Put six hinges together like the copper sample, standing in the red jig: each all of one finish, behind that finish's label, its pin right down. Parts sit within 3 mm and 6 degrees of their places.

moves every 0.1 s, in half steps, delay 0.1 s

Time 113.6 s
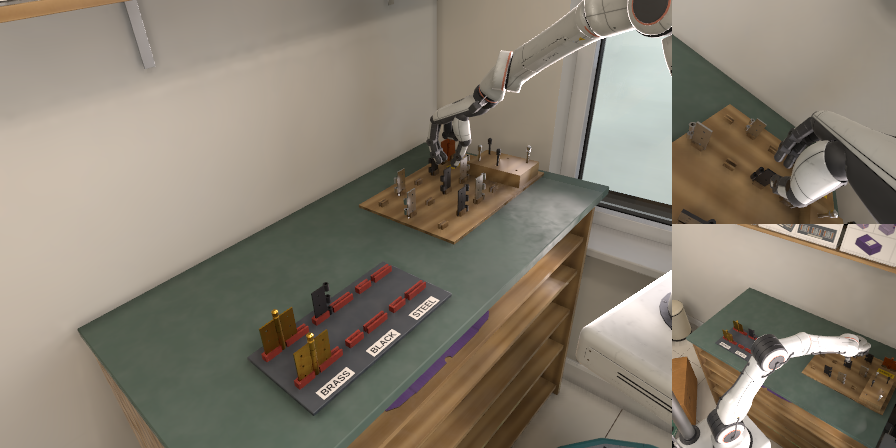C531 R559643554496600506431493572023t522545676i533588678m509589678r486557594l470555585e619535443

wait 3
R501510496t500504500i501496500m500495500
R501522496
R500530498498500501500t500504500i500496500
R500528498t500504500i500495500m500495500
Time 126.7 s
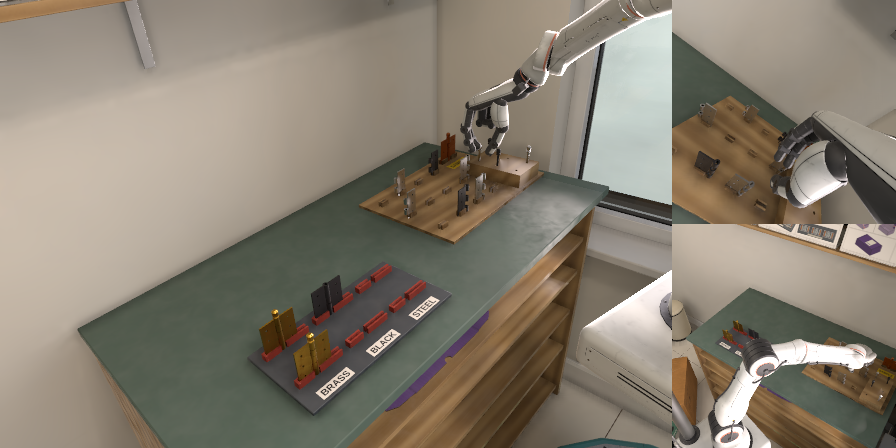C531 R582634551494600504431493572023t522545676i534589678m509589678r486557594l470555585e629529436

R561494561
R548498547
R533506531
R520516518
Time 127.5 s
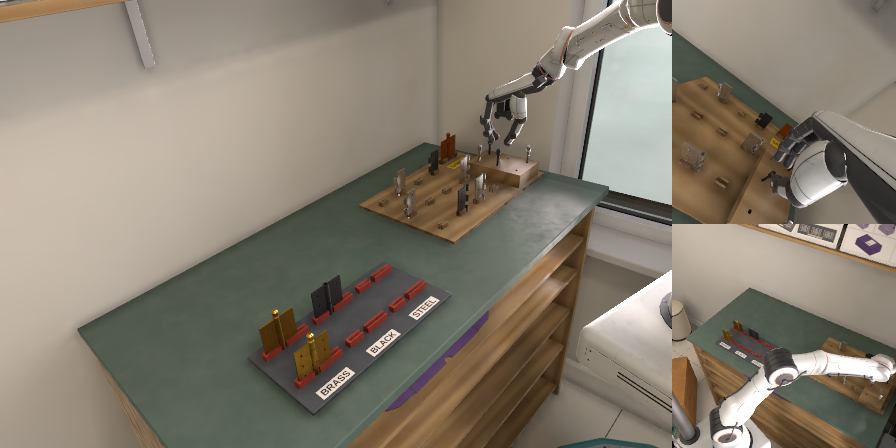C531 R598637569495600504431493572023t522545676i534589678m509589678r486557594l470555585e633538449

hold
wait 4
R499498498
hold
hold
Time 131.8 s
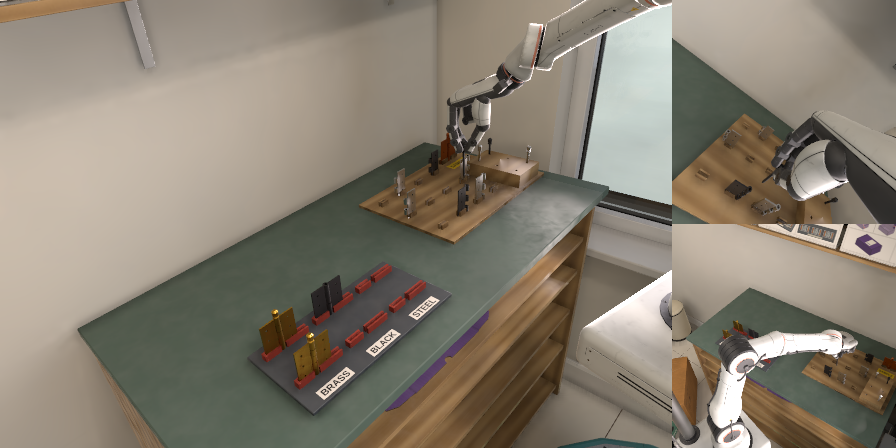C531 R563625530495600507431491572000t522557675i535575678m508572676r485561580l469559572e627522416

R429490422
R429492422
R427492422
R429492422
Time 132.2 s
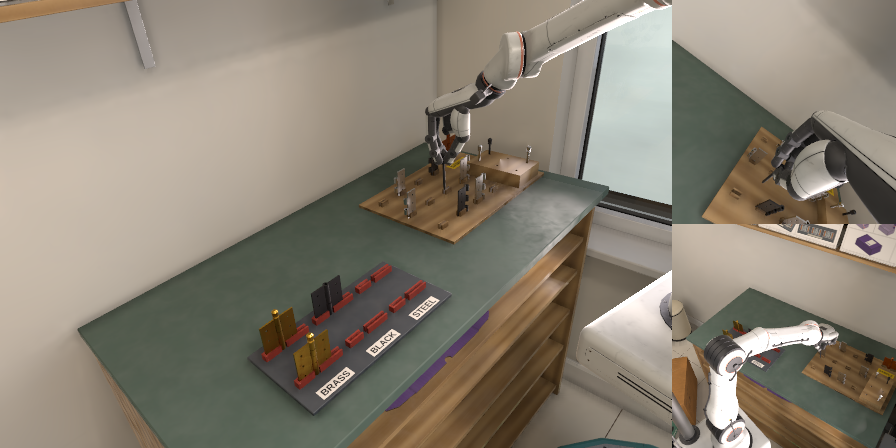C531 R547623513495600508431491572000t522557675i535575678m508572676r485561580l469559572e627520407

R429492422
R427492420
R427492422500500502500
R427492422
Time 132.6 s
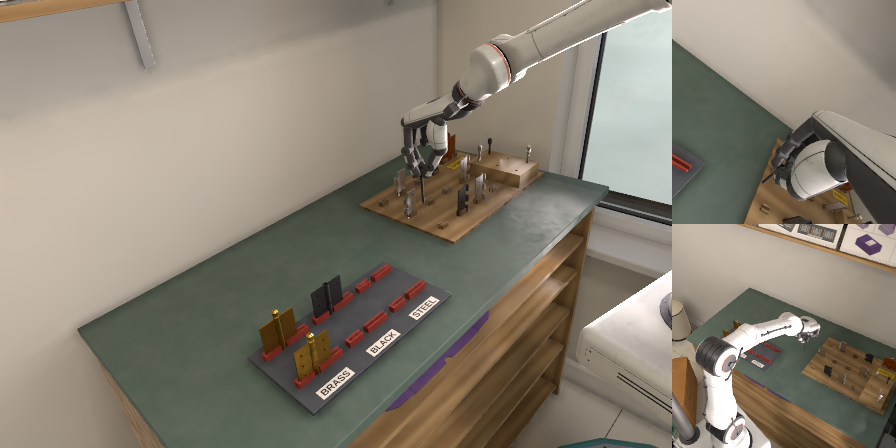C531 R531622495495600508431491572000t522557675i535575678m508572676r485561580l469559572e627519402

R427492422
R429492422
R429492422
R429492422
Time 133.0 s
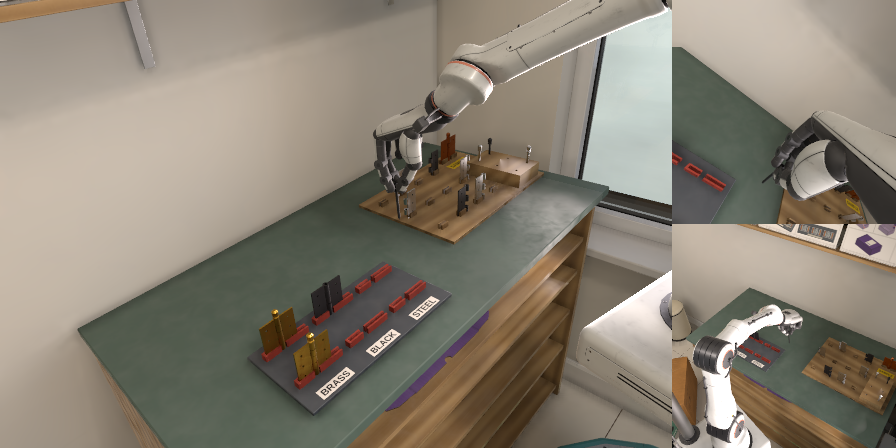C531 R515620478495600508432491572000t522557675i535575678m508572676r485561580l469559572e625519400

R427494420
R429494422499498504500
R430492425
R429492422
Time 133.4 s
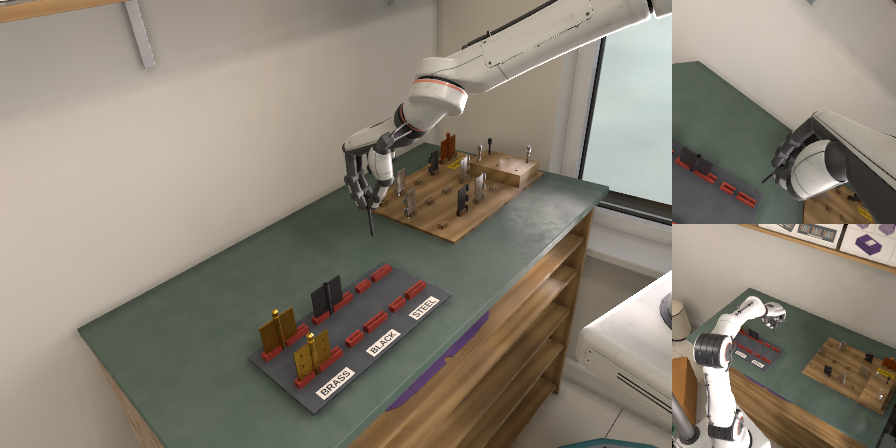C531 R499619461494599509432490572000t522557675i535575678m508572676r485561580l469559572e619520400

R432492425
R437494430
R443494438
R456498452
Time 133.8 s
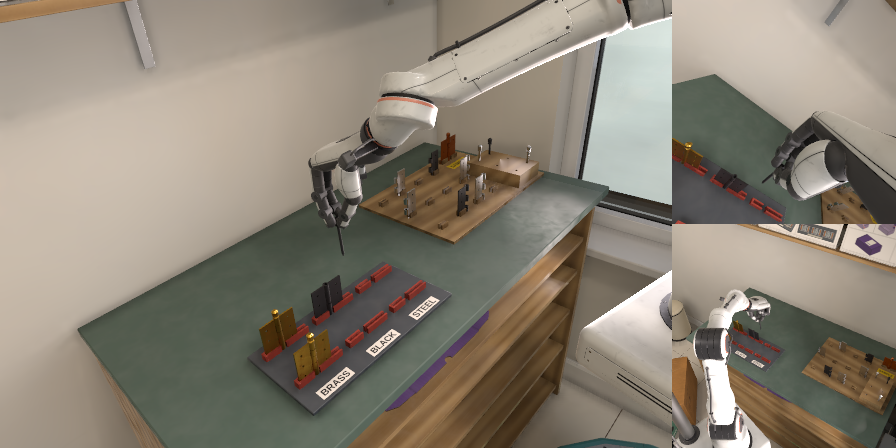C531 R483618444494599509431490572000t522557675i535575678m508572676r485561580l469559572e610522399

R470506465
R485516480
R494520490
R499518496t500506499i498495499m501499500r500501499
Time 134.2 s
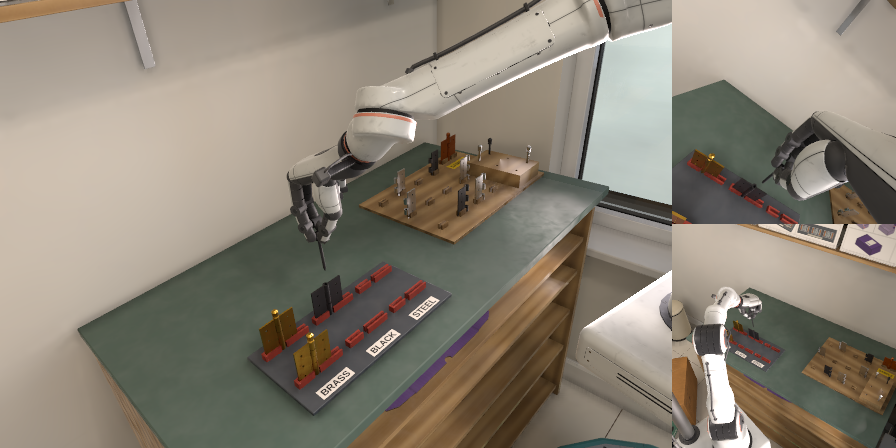C531 R476620436494599509431490572000t522557675i535575678m508572676r485561580l469559572e603525397

R500512498
Ri498494498
Rt500507498i498492498m500497499
hold
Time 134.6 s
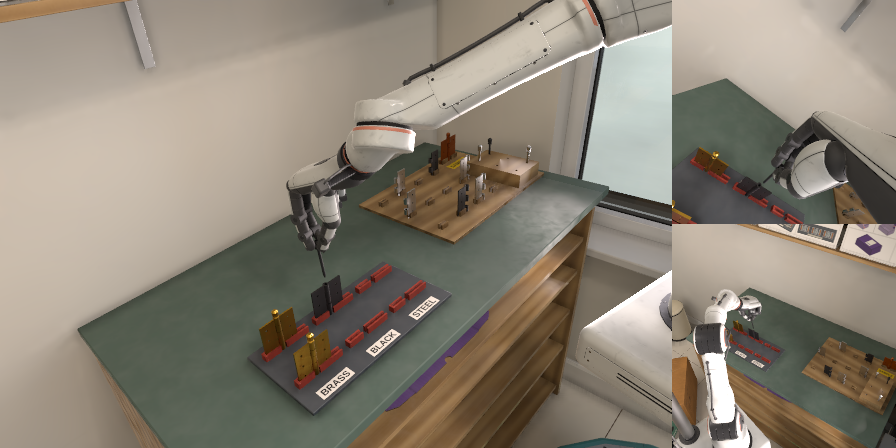C531 R475623435494599508431490572000t522557676i535576679m509572677r486561579l469559572e602525397

hold
Rt500509497i498492497m500497499
hold
R504498501
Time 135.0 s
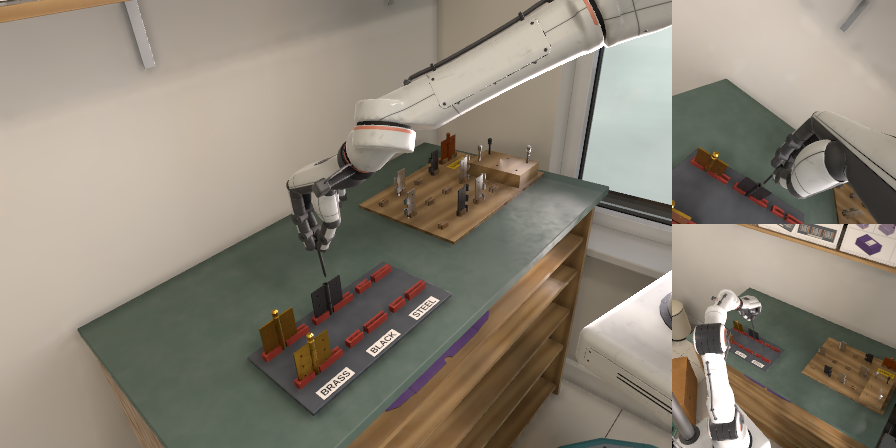C531 R475623435494599508431490572000t522557676i535575679m509571677r486561579l469559572e602525397

R506498501
hold
Rt501510497i497492497m500496498
hold
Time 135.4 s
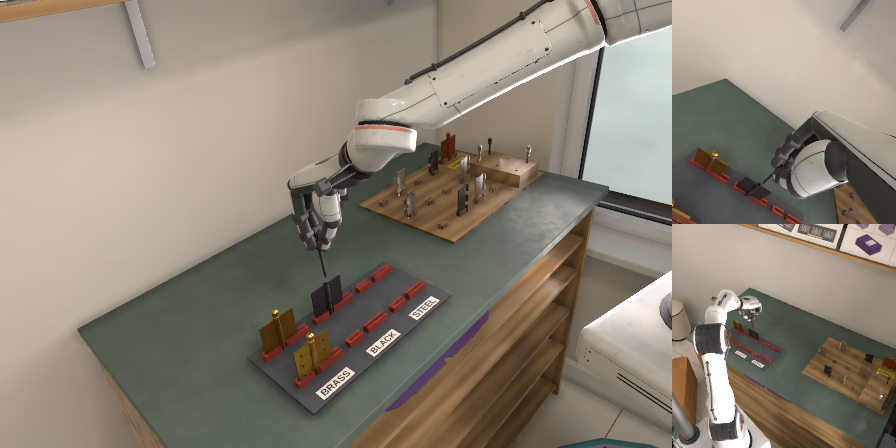C531 R476623435494599508431490572000t522557676i535575679m509571677r486561579l469559572e603525397

hold
hold
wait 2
R504500501498500501500
R506504501495500503500
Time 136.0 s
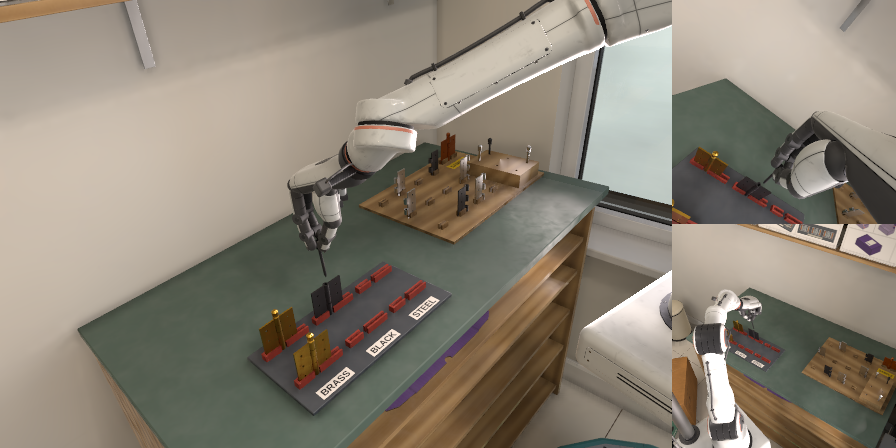C531 R476623435494599508431490572000t522556676i535575679m509571677r486561579l469559572e602525397

R507508504494500507500
R507510504492500508500
R505510503
R504508501497500503500t500511496i497491497
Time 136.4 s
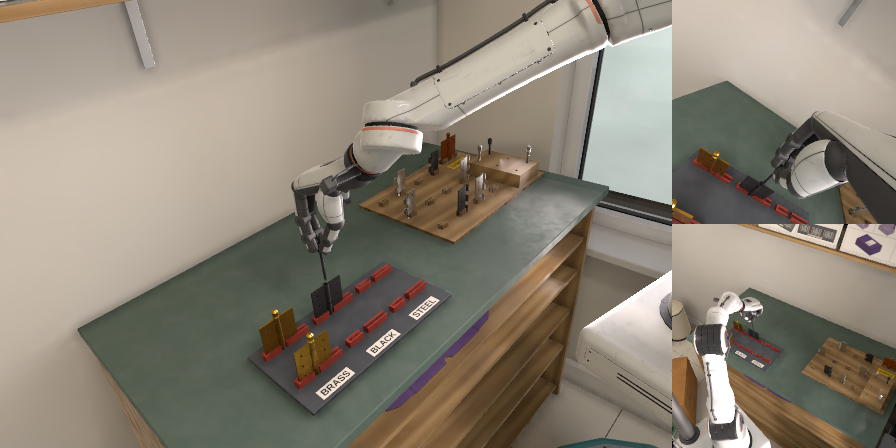C531 R476624435490599504432490572000t522556676i535575679m509571677r486561579l469559572e604524398

R502508499t501512496m499496498
R504508501
R504508501
R502508499t501510497
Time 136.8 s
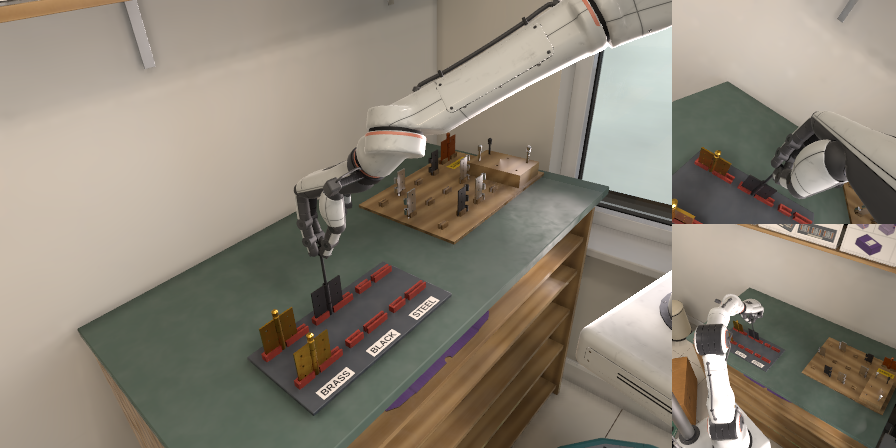C531 R476627436488599502432491573000t522557676i535575679m508570676r486561579l469559572e604524399

R502506499t500509497i498492497m500497499
hold
hold
R502498500
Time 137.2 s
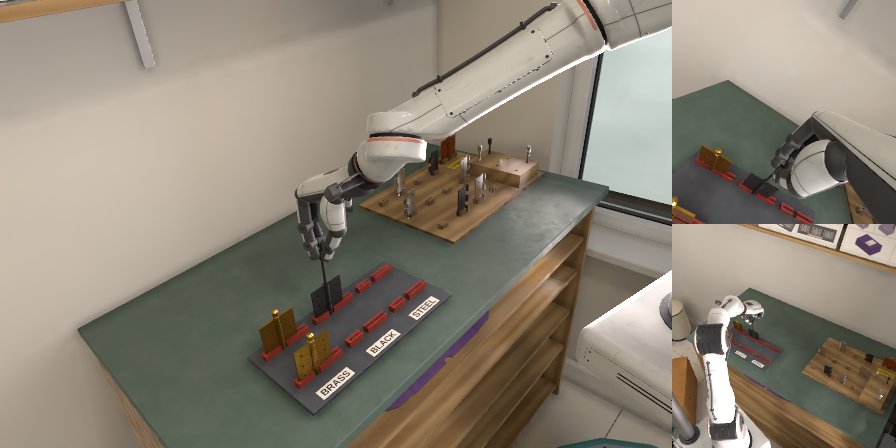C531 R476629436488599502432491573000t522556676i535575679m508570677r486561579l469559572e603525399

hold
R502502500
R502512499
R502526499
R502536500
